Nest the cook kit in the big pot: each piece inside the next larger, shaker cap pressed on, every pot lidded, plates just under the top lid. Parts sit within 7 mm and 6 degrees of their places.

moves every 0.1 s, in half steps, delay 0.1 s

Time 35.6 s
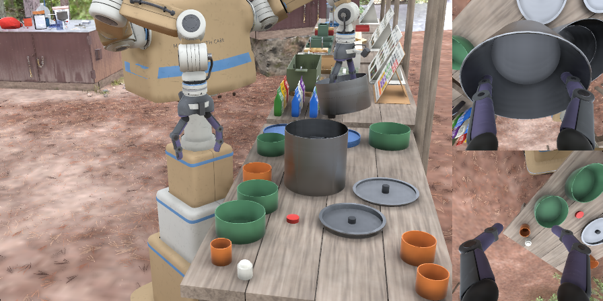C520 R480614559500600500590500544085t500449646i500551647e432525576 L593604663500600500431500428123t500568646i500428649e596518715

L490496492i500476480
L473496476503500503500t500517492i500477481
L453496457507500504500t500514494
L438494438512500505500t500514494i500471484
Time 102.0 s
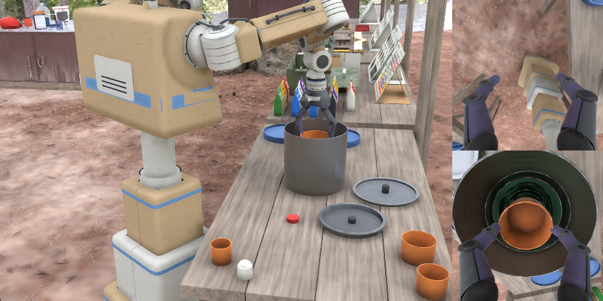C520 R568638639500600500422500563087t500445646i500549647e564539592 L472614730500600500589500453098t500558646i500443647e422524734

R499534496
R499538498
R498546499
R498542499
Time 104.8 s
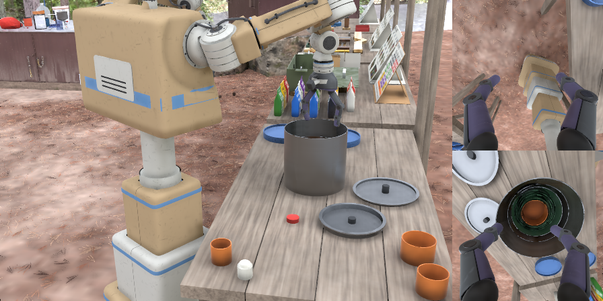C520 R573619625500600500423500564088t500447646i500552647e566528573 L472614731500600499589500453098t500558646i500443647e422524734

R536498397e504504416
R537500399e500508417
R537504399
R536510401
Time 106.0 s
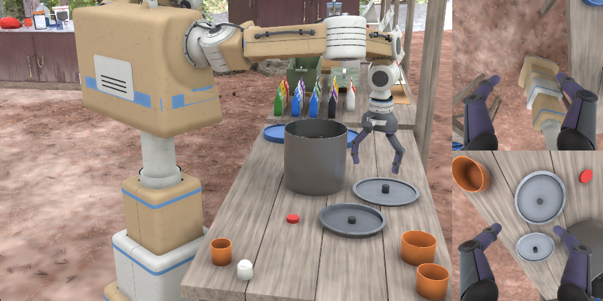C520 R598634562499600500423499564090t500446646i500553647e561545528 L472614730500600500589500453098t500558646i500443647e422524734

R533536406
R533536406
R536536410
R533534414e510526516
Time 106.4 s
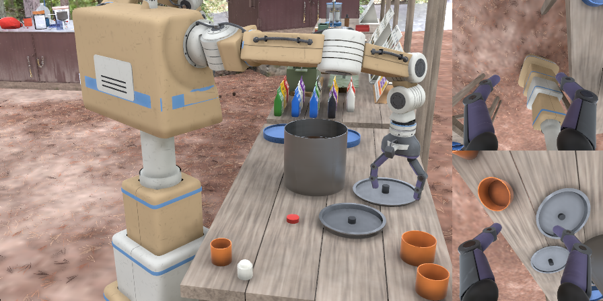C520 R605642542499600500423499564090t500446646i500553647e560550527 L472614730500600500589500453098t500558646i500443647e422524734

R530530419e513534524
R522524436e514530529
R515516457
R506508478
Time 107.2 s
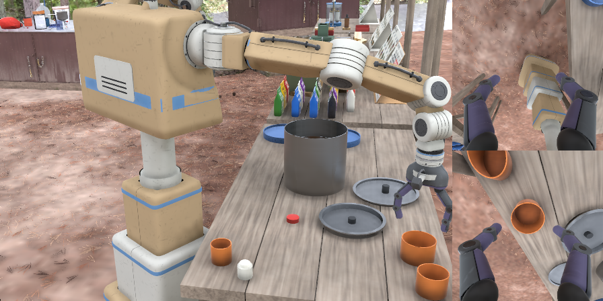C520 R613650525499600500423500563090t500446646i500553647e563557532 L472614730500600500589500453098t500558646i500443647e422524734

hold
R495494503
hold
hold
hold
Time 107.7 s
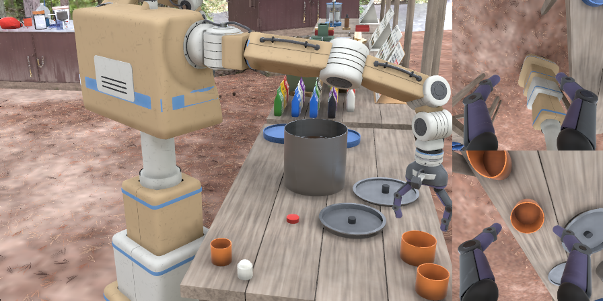C520 R612650525499600500423500564090t500446646i500553647e563556532 L472614730500600500589500453098t500558646i500443647e422524734

R497516503
R499536502
R499544502
R499542502t500507500i500494500
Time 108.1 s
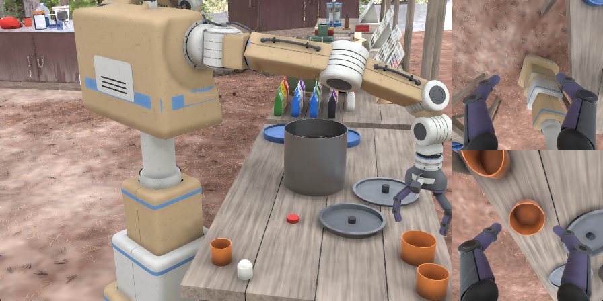C520 R613655525499600500423499563090t500446646i500553647e564560535 L472614730500600500589500453098t500558646i500443647e422524734

R496536501i500489500
R496524501t500505500i500495500
R496512501i500495500
R496500499499502498500i500499500
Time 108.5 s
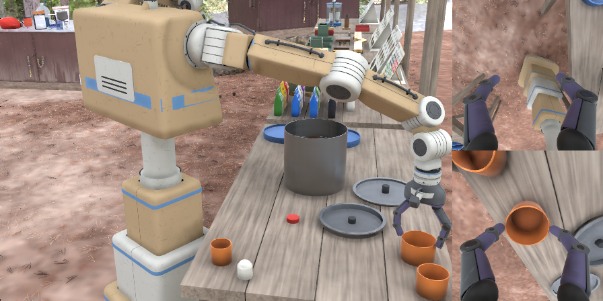C520 R613662526499600500423499563077t500452646i500546647e564565537 L472614730500600500589500453098t500558646i500443647e422524734

Rt500501500
Rt500503500
R496492501500498500500t500504500
R495482503t500509500i500485499
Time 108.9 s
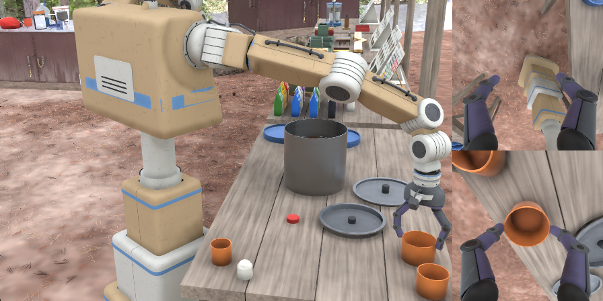C520 R613663525500600500423500564076t500452646i500546647e564565537 L472614730500600500589500453098t500558646i500443647e422524734

R494464508t500519498i500469495
R490446515t500527496i500457489
R481432536t500526496i500461491
R471424562t500525496i500465492
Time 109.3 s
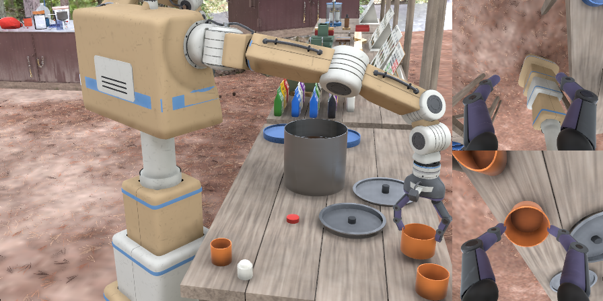C520 R612656527500600500423500563072t500454646i500543647e563560533 L472614730500600500589500453098t500558646i500443647e422524734

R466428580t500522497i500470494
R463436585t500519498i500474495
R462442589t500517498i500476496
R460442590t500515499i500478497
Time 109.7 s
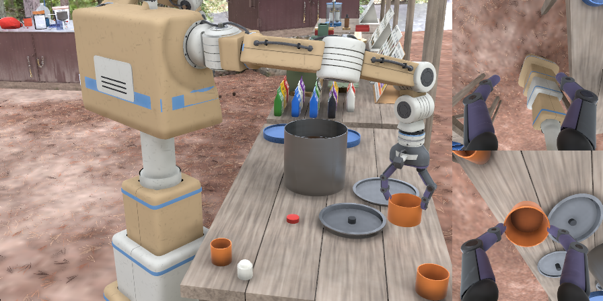C520 R606642542501600499423501563072t500454646i500543647e559552525 L472614730500600500589500453098t500558646i500443647e422524734

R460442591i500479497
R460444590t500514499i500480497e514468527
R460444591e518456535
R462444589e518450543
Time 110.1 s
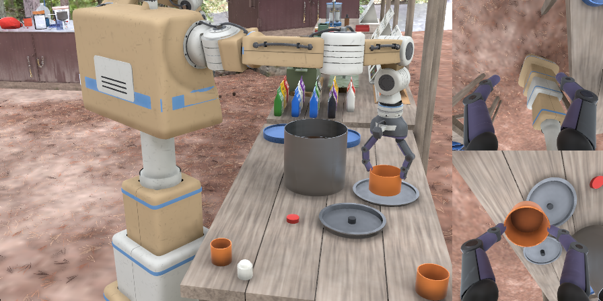C520 R599631561501600499423501563072t500454646i500543647e560548528 L472614730500600500589500453098t500558646i500443647e422524734

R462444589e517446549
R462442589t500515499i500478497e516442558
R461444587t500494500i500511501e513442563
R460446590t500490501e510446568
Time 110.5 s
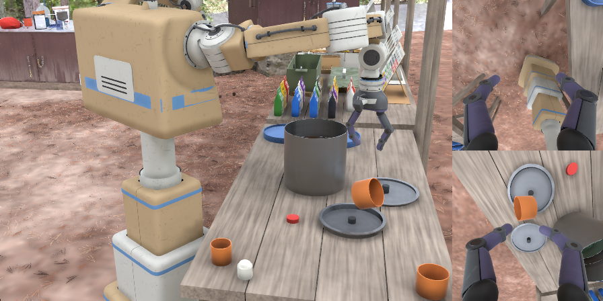C520 R591618583501600499423501564040t500467645i500524644e564534540 L472614730500600500589500453098t500558646i500443647e422524734

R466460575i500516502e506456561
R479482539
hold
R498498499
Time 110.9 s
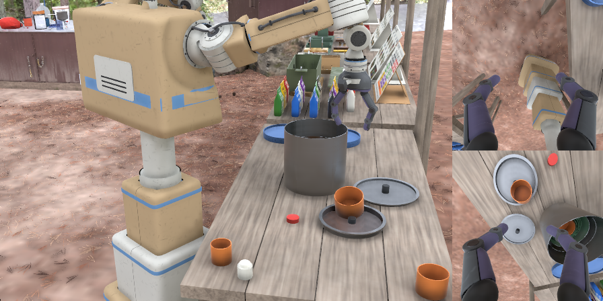C520 R585611595500600499423501564067t500457646i500541646e565528548 L472614731500600500589500453098t500558646i500443647e422524734

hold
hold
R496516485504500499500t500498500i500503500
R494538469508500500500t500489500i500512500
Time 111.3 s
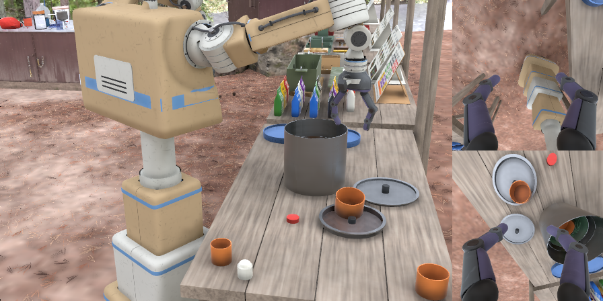C520 R586612595500600500423500563068t500457646i500542647e565529546 L472614730500600500589500453098t500558646i500443647e422524734

R492560448513500501500i500511500
R494572439516500500500
R492580434518500499500
R492580438518500499500e467574422
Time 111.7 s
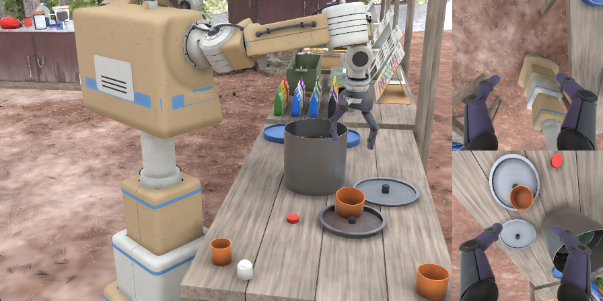C520 R585626584500600510423493563089t500447646i500552647e561542529 L472614730500600500589500453098t500558646i500443647e422524734

R495576458516500498500e473562447
R496570476514500496500
R497558495510500499500
R497544505508502500500
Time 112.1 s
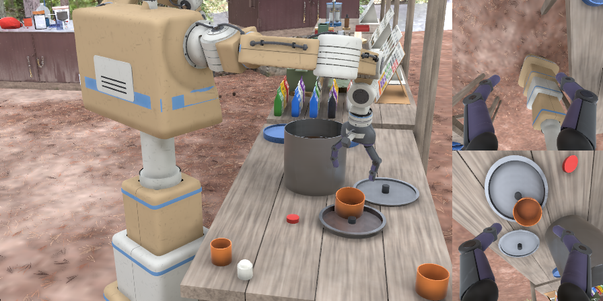C520 R584643576500598521423487562090t500446646i500553647e556552521 L472614730500600500589500453098t500558646i500443647e422524734

R498522507
hold
hold
R495516505501498498500
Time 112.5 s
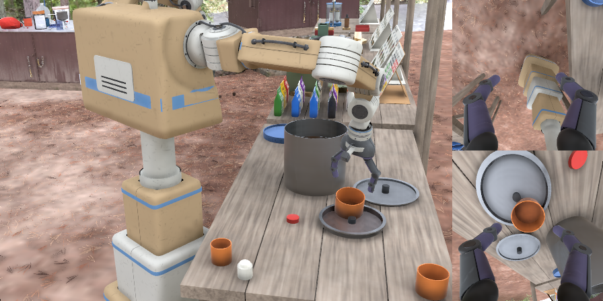C520 R584647577500597523423485562090t500446646i500553647e557552521 L472614730500600500589500453098t500558646i500443647e422524734

R495536512
R495544512e516516527
R497542511t500507500i500494500e515520525
R496534509499498498500i500490500
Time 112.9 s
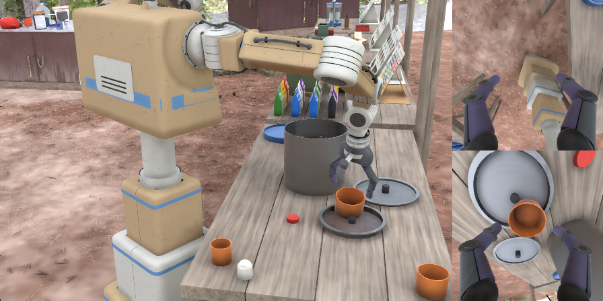C520 R584654579500597524422485561090t500446646i500553647e559554525 L472614730500600500589500453098t500558646i500443647e422524734

R498524507i500495500
R497512503t500501500i500495500
R499500502500502500500i500499500
Rt500501500
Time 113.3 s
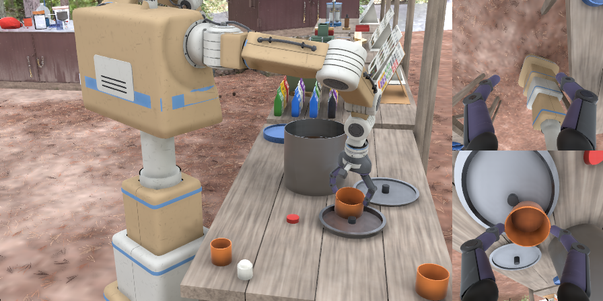C520 R584660581501597523422486561077t500452646i500546647e560556528 L472614730500600500589500453098t500558646i500443647e422524734

Rt500503500
R496492501t500504500
R496484501t500504500i500491500
R496464501t500514499i500475497
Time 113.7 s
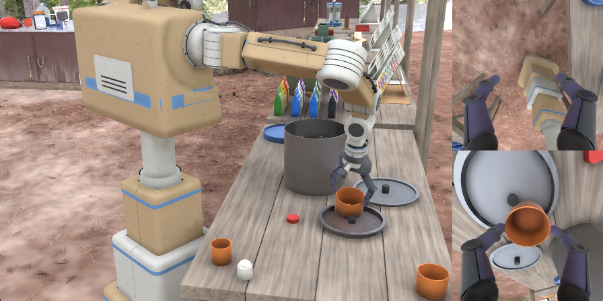C520 R584660581501597523422486561076t500454646i500547647e560556528 L472614730500600500589500453098t500558646i500443647e422524734

R495440505t500525496i500460491
R493416514498498499500t500528495i500460490
R492398525494498500500i500463490
R490390534490500501500t500523497i500467493
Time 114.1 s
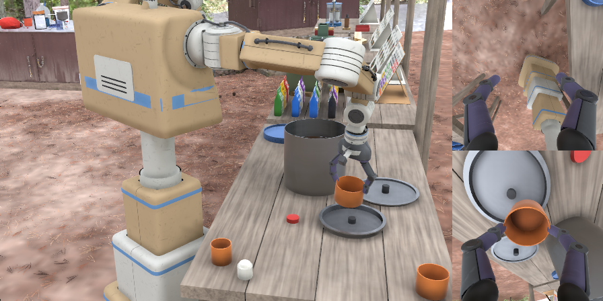C520 R583649582501597523422487561072t500454646i500543647e559553525 L472614730500600500589500453098t500558646i500443647e422524734

R488390539490500501500t500520498i500472495
R486390541490500503500t500517498i500475496
R485392543490500503500t500516499i500477497e523440554
R482402555490500503500t500515499i500478497e522424567
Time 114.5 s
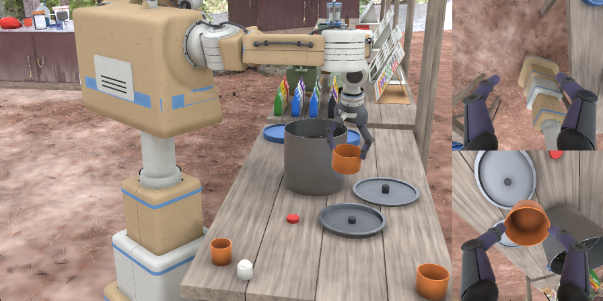C520 R582626589501599517422490562072t500454646i500543647e561547529 L472614730500600500589500454098t500558646i500443647e422524734

R478418566490500501500i500479497e517416580
R475444583490500501500e513416602
R472470597490500501500i500478497e511436617
R470486605490500503500e507460626
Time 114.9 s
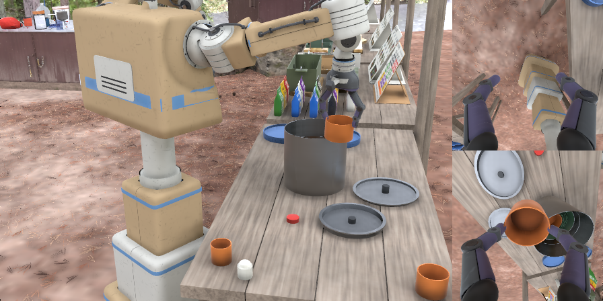C520 R578610604501599510422494562073t500454646i500543647e565530546 L472614730500600500589500453098t500558646i500443647e422524734

R468494610492498502500e500476631
R468496604494498500500e490484623
R470496595494500500500e477480616
R475496575e474484596
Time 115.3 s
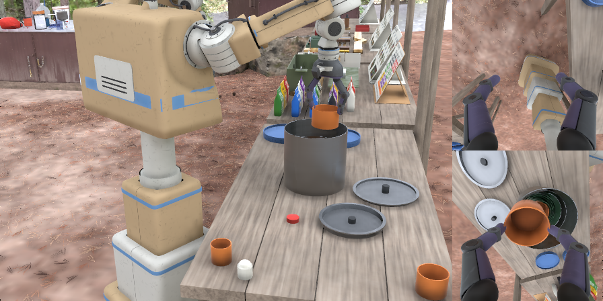C520 R572608626500600503422498562073t500454646i500543647e565523572 L472614730500600500589500453098t500558646i500443647e422524734

R483496552498500501500
R492496525
hold
R499498496
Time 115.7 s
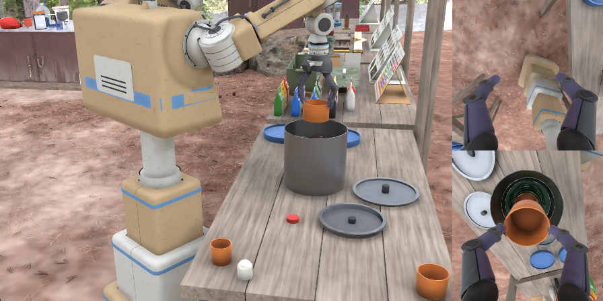C520 R568608639500600500422500563073t500454646i500543647e560521587 L472614731500600500589500453098t500558646i500443647e422524734

hold
hold
hold
R499498496
R500498494
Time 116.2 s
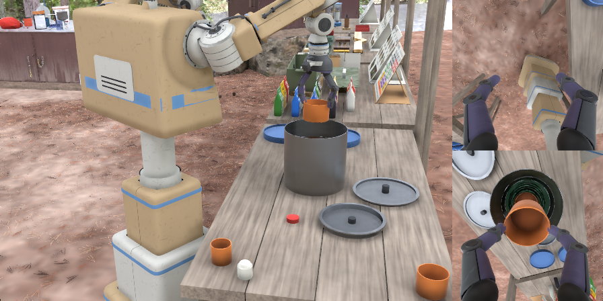C520 R568608639500600500422500562073t500454646i500543647e560521587 L472614730500600500589500453098t500558646i500443647e422524734

hold
hold
hold
R497520497503500495500
R497546497508500492500
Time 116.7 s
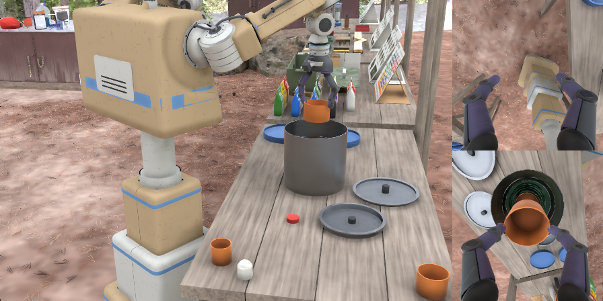C520 R569608638500600500422500562073t500454646i500543647e561521586 L472614730500600500589500453098t500558646i500443647e422524734

R495572497
R498586499
R498592499502500499500
R498586499
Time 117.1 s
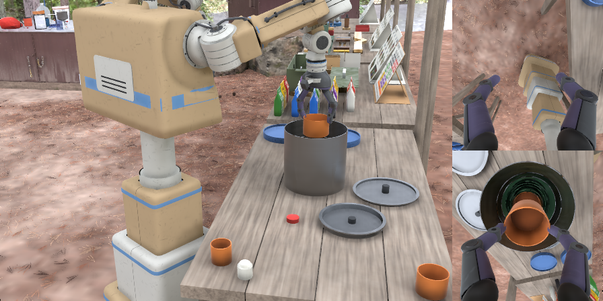C520 R568623638503600504422500562073t500454646i500543647e564530586 L472614730500600500589500453098t500558646i500443647e422524734

R497570497
R497552497e500532516
R498536499
R498532499
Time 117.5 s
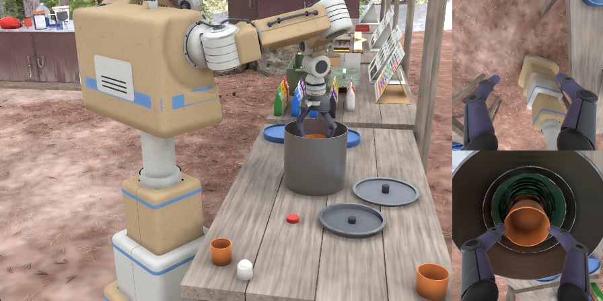C520 R568640638503600504422500562073t500454646i500543647e565541589 L472614730500600500589500453098t500558646i500443647e422524734

R497538497
R499544498
R499542498
R498530499
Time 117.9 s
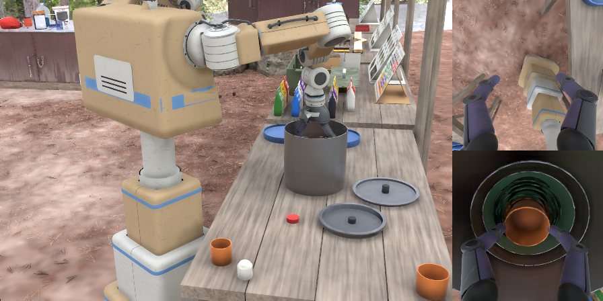C520 R568647638503600504422500562073t500454646i500543647e566545591 L472614730500600500589500453098t500558646i500443647e422524734

R497514497
hold
hold
hold
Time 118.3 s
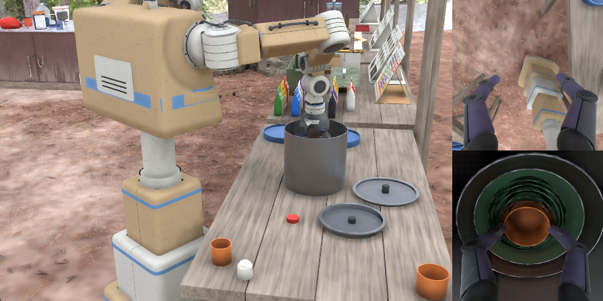C520 R568652638504600504422500562073t500454646i500543647e566549591 L472614730500600500589500453098t500558646i500443647e422524734

Rt500512499i500483498
R499496498500502500500t500504500i500494500
Rt500499500i500501500
R498492499t500497500i500503500
R498470499t500495500i500505500
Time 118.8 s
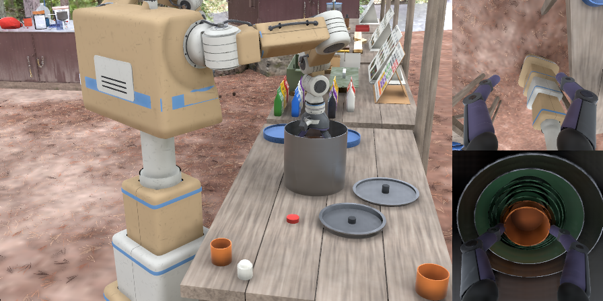C520 R568652638504600504422500563076t500452646i500545647e566549591 L472614730500600500589500453098t500558646i500443647e422524734

R499442498t500499500i500501500
R499412498500502500500t500502500e496442493
R499394496500504500500
R499392490498508501500
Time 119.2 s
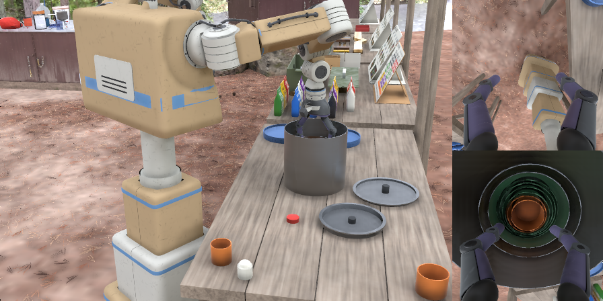C520 R569638638504600505423500564079t500451646i500547647e566541589 L472614730500600500589500453098t500558646i500443647e422524734

R505404480499510502500
R516430458499510502500
R527454433499512502500
R534478410499512502500
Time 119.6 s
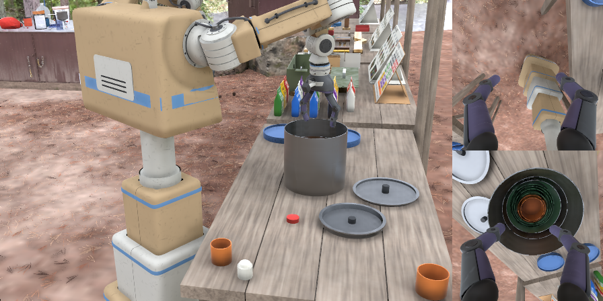C520 R572620630503600504429499570078t500452646i500547647e566529577 L472614731500600499589500453098t500558646i500443647e422524734

R539492398498512501500e506498415
R541498392498514501500e503504410
R540498394498514501500e498508416
R540504394498514501500
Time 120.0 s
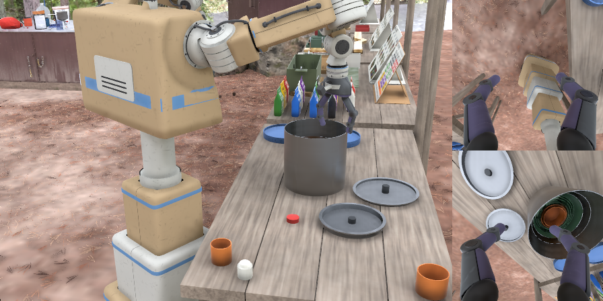C520 R581619608503600503436499577078t500452646i500547647e567529556 L472614730500600500589500453098t500558646i500443647e422524734

R538512396498512501500
R537526401498512501500
R536538403498514501500
R538546403498514501500
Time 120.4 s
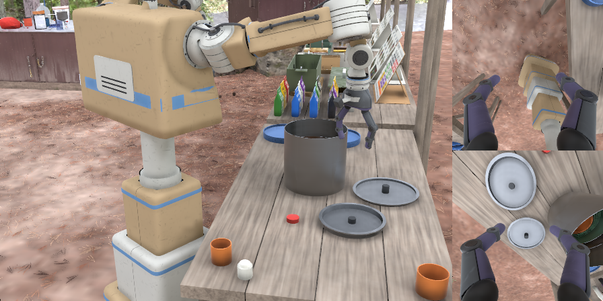C520 R588623589502600503442499582078t500452646i500547647e565534543 L472614730500600500589500453098t500558646i500443647e422524734

R537546405498514501500
R533548408496514501500e490542463
R534548410498514499500e489542468
R535548408498514499500e492536479
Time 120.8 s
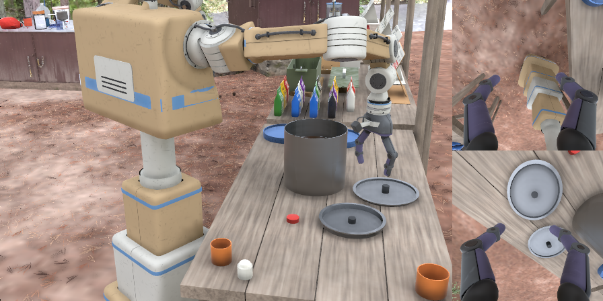C520 R598636566500600502453499588078t500452646i500547647e562545530 L472614730500600500589500453098t500558646i500443647e422524734

R535546408498514499500e495532489
R534546410498512499500e497530497
R531544417498512499500e505530503
R525534433498510499500
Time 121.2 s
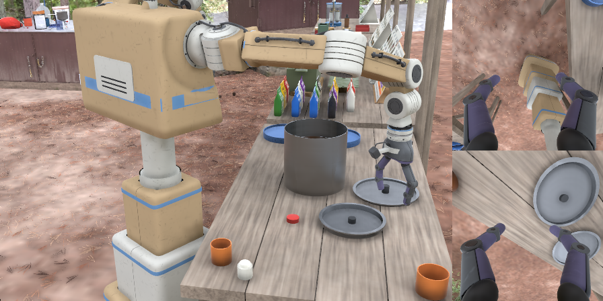C520 R605647546499600500461499592078t500452646i500547647e561552528 L472614730500600500589500453098t500558646i500443647e422524734

R517520454499506498500
R506508478
hold
hold
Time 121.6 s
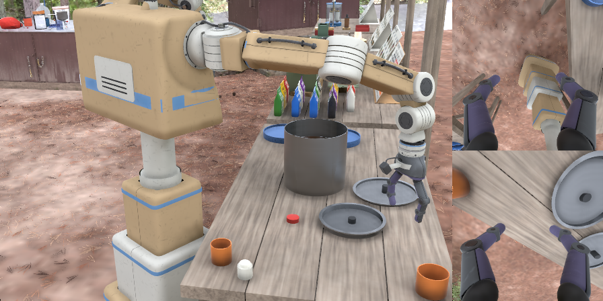C520 R608650540500600500464500593078t500452646i500547647e561554528 L472614730500600500589500453098t500558646i500443647e422524734

hold
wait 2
R496496501
R495496503
R495496503500502500500
